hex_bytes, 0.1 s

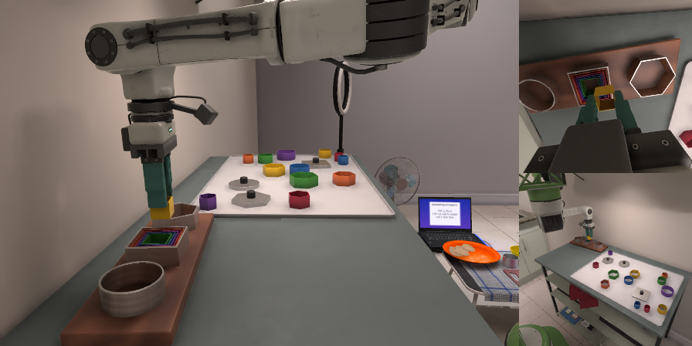R -166 177 566, 0 100 0, -2 0 100, 30. Base. Camera 289, -1 25 97, 100 3 0

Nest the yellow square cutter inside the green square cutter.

8097A783D80280280DBD8800800800
